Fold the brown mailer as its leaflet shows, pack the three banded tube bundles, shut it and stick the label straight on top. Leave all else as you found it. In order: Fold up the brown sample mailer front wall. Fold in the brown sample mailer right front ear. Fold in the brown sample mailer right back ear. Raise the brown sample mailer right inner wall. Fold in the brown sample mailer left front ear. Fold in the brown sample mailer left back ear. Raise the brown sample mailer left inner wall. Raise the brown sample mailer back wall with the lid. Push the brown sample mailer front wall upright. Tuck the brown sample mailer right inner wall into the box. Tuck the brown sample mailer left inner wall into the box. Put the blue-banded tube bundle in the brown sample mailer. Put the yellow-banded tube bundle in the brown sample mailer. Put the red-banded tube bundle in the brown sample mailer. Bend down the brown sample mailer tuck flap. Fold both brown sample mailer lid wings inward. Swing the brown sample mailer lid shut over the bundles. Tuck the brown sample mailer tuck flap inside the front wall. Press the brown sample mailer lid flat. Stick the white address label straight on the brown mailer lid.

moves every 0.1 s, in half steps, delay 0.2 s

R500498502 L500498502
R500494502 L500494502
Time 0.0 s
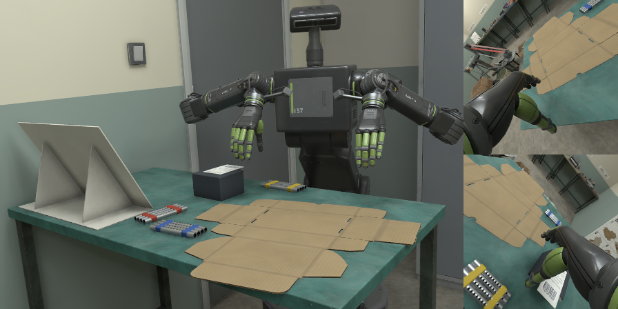C511 R516568588500600499459499409096t515488623i521606624m504606625r487607622l472604602e469541659 L592573560500600501541499591096t515512623i521394624m504394625r487393622l472396602e667561600

R500482502e500484500 L498482502e498484500
R498466502e500468502 L498466502e498468500
R498454502e500456500 L498452502e500456500
R500446504e500452500 L500446504e498452496
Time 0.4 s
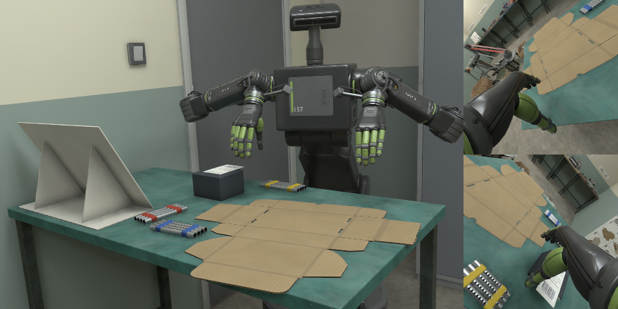C511 R516566588500600499459500409096t515488623i521606624m504606625r487607622l472604602e469539658 L592571560500600501541499591096t515512623i521394624m504394625r487393622l472396602e667560600

R500446504e500454498 L500446504e498454496
R500456502e500460500 L500456502e498460498
R498458502e500460500 L498458502e498460498
R498460502e500462500 L498460502e498462500
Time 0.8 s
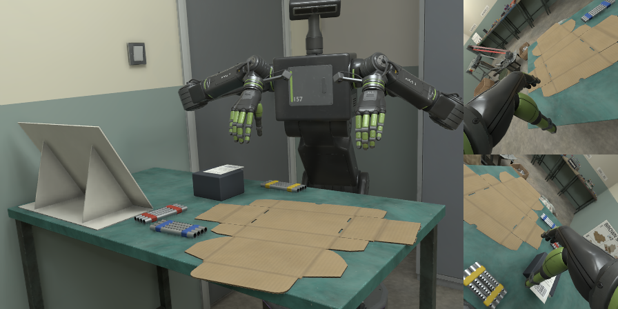C511 R516555588500600500459500409096t515488623i521606624m504606625r487607622l472604602e469529658 L592560560500600501541499591096t515512623i521394624m504394625r487393622l472396602e667550599

R498458502e500460500 L500456502e498460500
R500458502e500460500 L500456502e500458500
R500462502e500462500 L500462504e500462502
R500472504e500468502 L500472504e502468504
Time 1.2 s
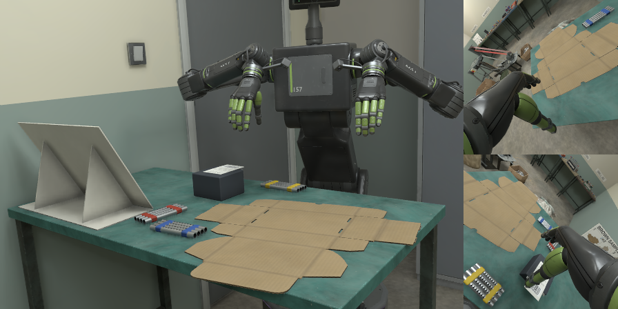C511 R516546588500600499459500409096t515488623i521606624m504606625r487607622l472604602e469520658 L592551560500600501541499591096t515512623i521394624m504394625r487393622l472396602e667541599

L498486502e504482504
Le500496500
hold
hold
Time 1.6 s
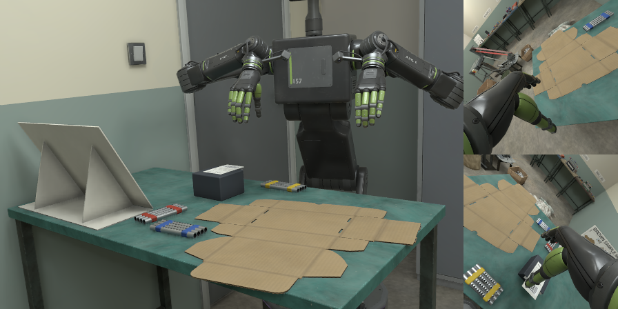C511 R516542588500600499459500409096t515488623i521606624m504606625r487607622l472604602e469514659 L592547560500600501541499591096t515512623i521394624m504394625r487393622l472396602e667534600

hold
E498500
E481503
E452507
E418511
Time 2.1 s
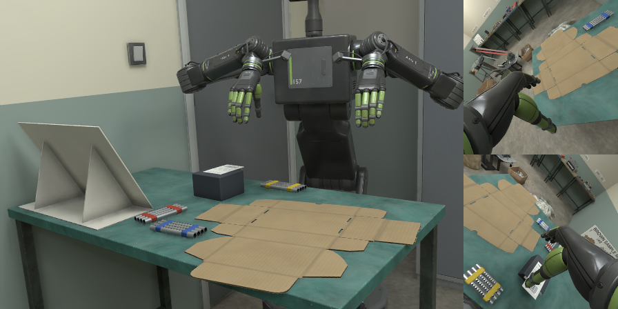C511 R516542588500600499459500409096t515488623i521606624m504606625r487607622l472604602e469514659 L592547560500600501541499591096t515512623i521394624m504394625r487393622l472396602e667534600

E393515
E384516
E395515
E422511
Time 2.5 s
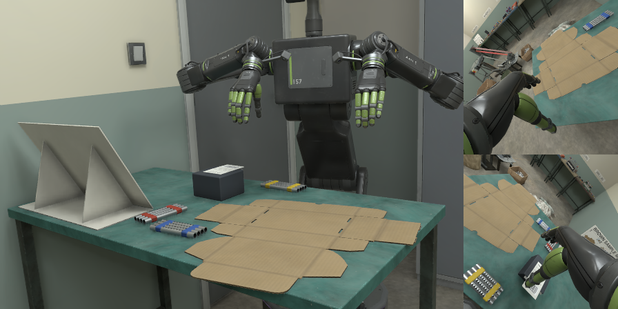C511 R516542588500600499459500409096t515488623i521606624m504606625r487607622l472604602e469514659 L592547560500600501541499591096t515512623i521394624m504394625r487393622l472396602e667534600

hold
hold
hold
hold
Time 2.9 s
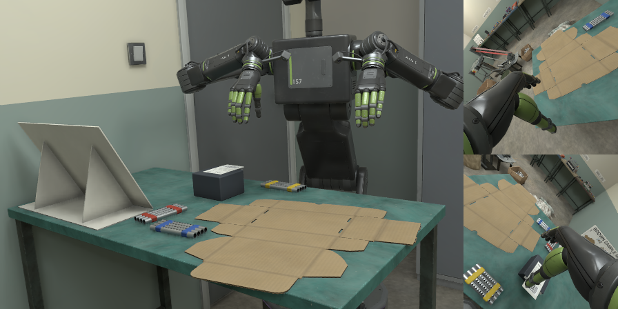C511 R516542588500600499459500409096t515488623i521606624m504606625r487607622l472604602e469514659 L592547560500600501541499591096t515512623i521394624m504394625r487393622l472396602e667534600

hold
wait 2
R502522513493492499500t500510501i500490501m500489500r500489500l500492504 L486514503500508500500t500490501i500510501m500511500r500511500l500508504
R505550521489484497500t500512501i500488501m500488500r500488500l500491505 L469530504500518500500t500489501i500512501m500512500r500512500l500509505
R505572530484478496500t500514501i500487500m500488500r500489500 L452542504500526500500t500486501i500513500m500512500r500512500
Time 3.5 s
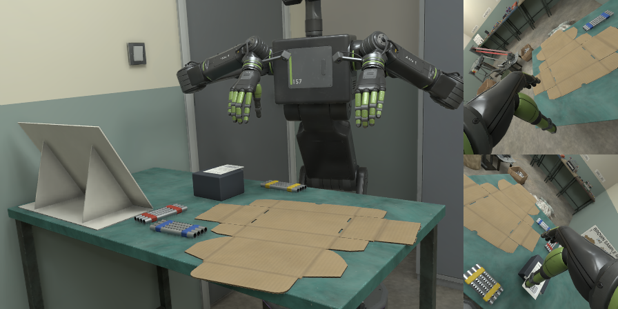C511 R516542588500600499459500409096t515488623i521606624m504606625r487607622l472604602e469514659 L592547560500600501541499591096t515512623i521394624m504394625r487393622l472396602e667534600

R505580532483474495500t500512500i500489500m500488500r500488500l501493503 L445544503500530500500t500488500i500511500m500512500r500512500l501507503
R508588538481474493500t500504500i500498500m500498500r500493500l501494502 L439546506500534500500t500496500i500502500m500502500r500507500l501506502
R509580539480474495500t501516500i500492501m500495500r500493500l500492502 L439542508499532499500t500484500i500508501m500505500r500506500l500508502
R508554544484478499500t500504500i500498500m500499500l500495501e482524568 L437530511499532499500t500496500i500502500m500501500r500503500l500505501
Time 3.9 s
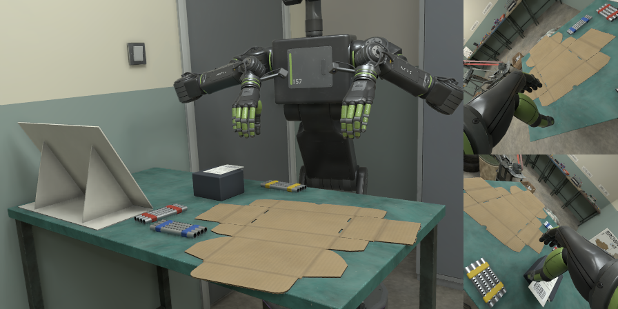C511 R518556593503599489474490404071t515504625i521590625m504591625r488592622l472595607e464524670 L583555560500600502556498582072t515497625i521410625m504409625r488409622l472405607e663538600

R504524540490484504500t500516499i500491500m500494500e486506547 L435516513499532499500t501484499i500509500m500506500
R502508524494492503500t499496500i500500499m500497500e493502524 L452508510500526500500t500504500i500500499m500503500
Re497502509 L476502505500518503500
Rt500492500m500499500 L493498502499510501500
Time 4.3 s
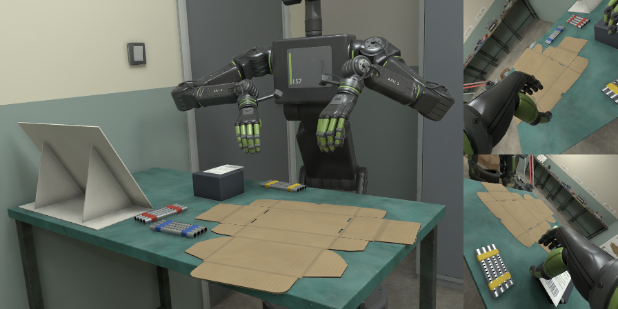C511 R519569601506597478490479403056t515514625i521584626m504587625r488585622l472587609e460531685 L569563562502600501575498566056t515486625i521416626m504413625r488415622l472413609e654542598

Ri500501500 Li500499500
L501498501
hold
hold
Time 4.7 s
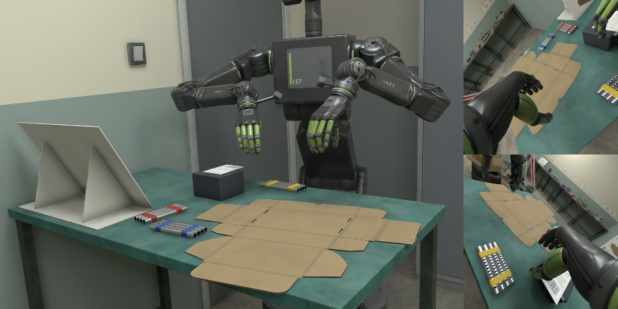C511 R519569602506597478491478403060t515510624i521585625m504584625r488585622l472587609e459531686 L565563563502600501581498559060t515491625i521415625m504415625r488415622l473413609e652542597

hold
R500496503 L503498503
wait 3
B502502500
B509508498
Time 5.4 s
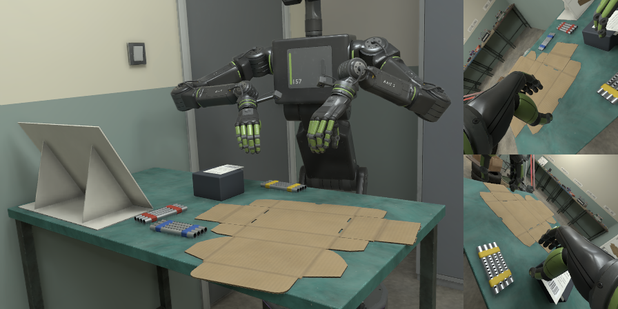C511 R519569602506597478491478403060t515509624i521585625m504584625r488585622l472587609e459531686 L566563563501600501581498559061t515491625i521415625m504415625r488415622l473413609e652542597

L501498501 B519516496
B529525495
B537531494
B542536493
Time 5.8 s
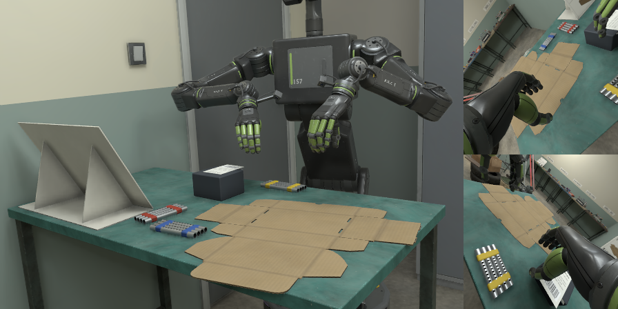C511 R519569599506597477490478403060t515509624i521584625m504584625r488585622l472587609e461531682 L566562559502600500581499558061t515491625i521415625m504415625r488415622l473413609e653542592

B545539492
B547540492
B547540492
B544537493
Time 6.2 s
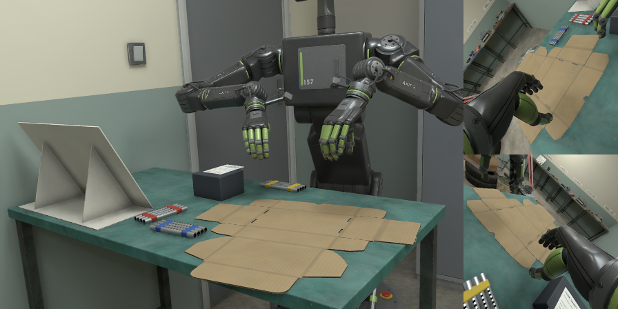C511 R525569576505597478488478403060t515509624i521584625m504584625r488585622l472587609e467531662 L570564535502600501582498557061t515491625i521415625m504415625r488415622l473413609e657542568

B538533493
B531527494
L499494507500500500500 B523519496
B513511498
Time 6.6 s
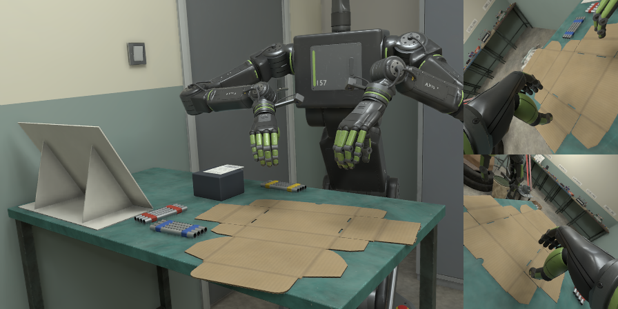C511 R529569553505597478486479403060t515509624i521584625m504584625r488585622l472587609e473531640 L573564511501600501584498555061t515491625i521415625m504415625r488415622l473413609e662542542

hold
hold
hold
hold
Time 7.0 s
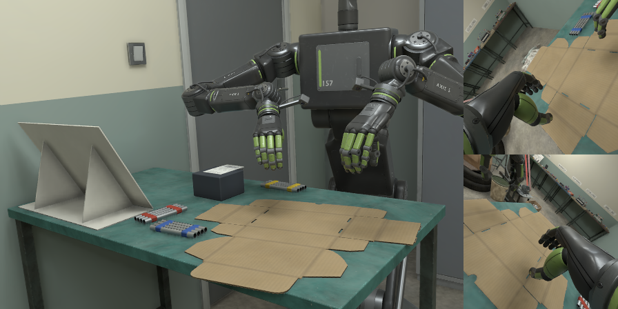C511 R530569545504597478485479403060t515509624i521584625m504584625r488585622l472587609e475530633 L574563503501600502584498554061t515491625i521415625m504415625r488415622l473413609e663542533

hold
hold
hold
hold
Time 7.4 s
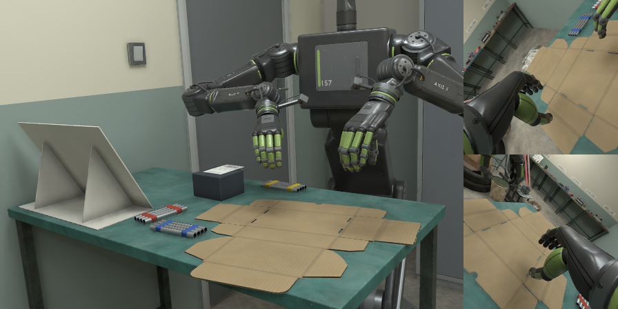C511 R530569546505597477485478404060t515509624i521584625m504584625r488585622l472587609e475531633 L574563504502600501584498554061t515491625i521415625m504415625r488415622l473413609e663542533

hold
hold
E506502
E526511
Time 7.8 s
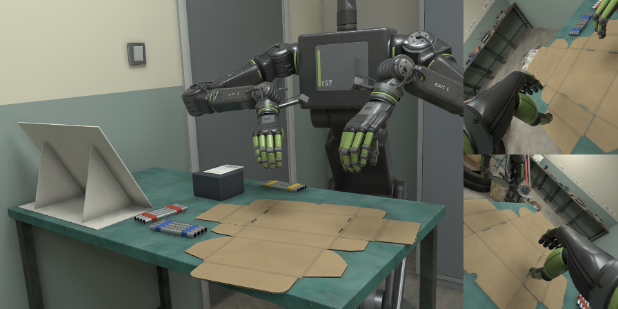C511 R530569546504597477485478404060t515509624i521584625m504584625r488585622l472587609e475531633 L574563504501600501584498554061t515491625i521415625m504415625r488415622l473413609e663542533

E554524
E575534
E578536
E559527
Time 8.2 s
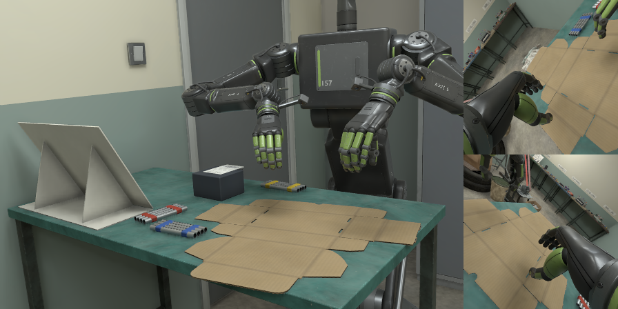C511 R530569546505597477485478404060t515509624i521584625m504584625r488585622l472587609e475531633 L574563504502600501584498554061t515491625i521415625m504415625r488415622l473413609e663542533

hold
hold
hold
hold
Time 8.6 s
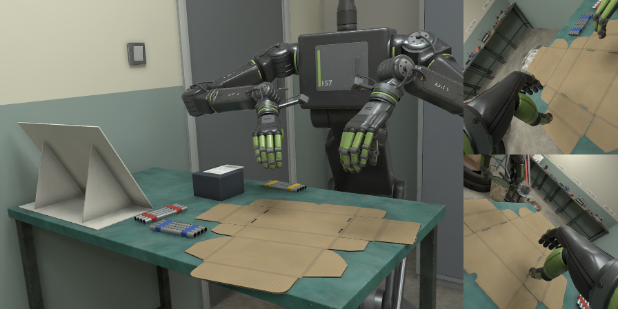C511 R530569546505597477485478404060t515509624i521584625m504584625r488585622l472587609e475531633 L574563504502600501584498554061t515491625i521415625m504415625r488415622l473413609e663542533

hold
hold
R527508504504492500500 L495502503500510500500t500503500i500497500m500497500r500497500l500498500
R553518506510482497500 L487508505502522499500t500515500i500485500m500486500r500485500l500488496
R564522505513474495500 L477516508504530498500t500521498i500480499m500479500r500480500l500485494
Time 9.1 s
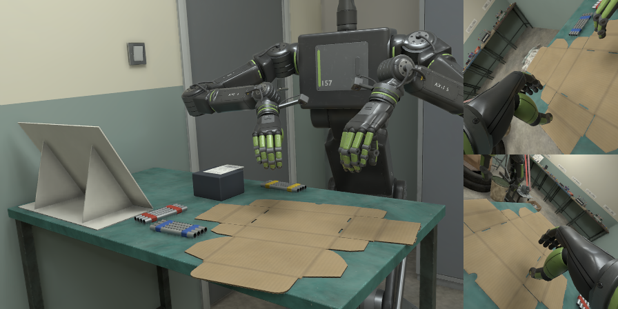C511 R531569546505597478486479403060t515509624i521584625m504584625r488585622l472587609e475531633 L574563504502600501585498553061t515491625i521415625m504415625r488415622l473413609e663542533

R558522504513470495500 L467522510502534499500i500485499
R539516502511466494500 L459526512502536499500i500493499r500492499l500493496
R522508502506464495500 L451528514500536500500
R513504502503464492500 L443534516499536498500
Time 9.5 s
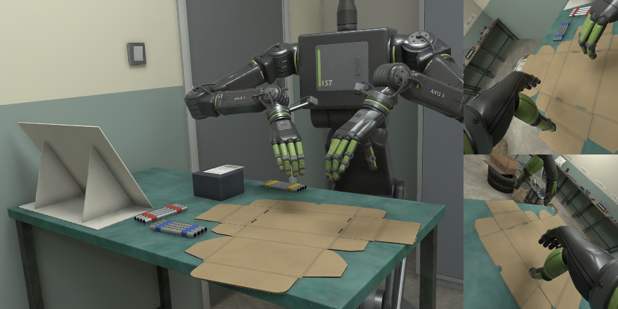C511 R543574547510599488502487401060t515509624i521584625m504584625r488585622l472587609e478533627 L569567505503600502593496535096t515510624i521396625m504396626r488396622l472399604e659542532

R509508504501464493500 L439538516501536497500l499498499
R510514506496466493500e493482504 L440536515500536500500
R516518510494466492500 L447532514500536500500
R522520511490466494500 L453526513498536501500
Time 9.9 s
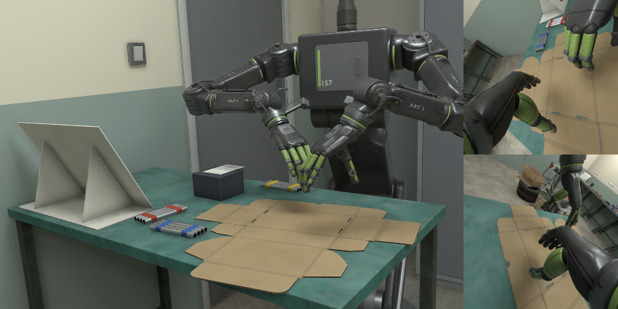C511 R547577547518598495532489406060t515509624i521584625m504584625r488585622l472587609e476529626 L555576508505600502600495505096t515512623i521394624m504394625r487393621l472397603e647544532

R523520513490466494500 L457522513498536501500
R523520518488466495500 L460522514498536501500
R524516519487466496500 L462522513499536503500
R525512523485466497500 L462524513499536503500
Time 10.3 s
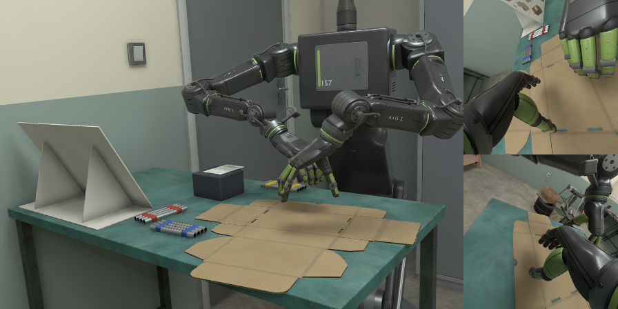C511 R551581549524597494555481418060t515509624i521584625m504584625r488585622l472587609e476527627 L545582511505600501597495477096t515512623i521394624m504394625r487393621l472396602e634543532

R525508526483466498500 L464524512497536504500
R525506530482468496500 L470526511498530501500
R526506532480470497500 L478524509498522501500
R524508528483476498500 L485524506498516501500
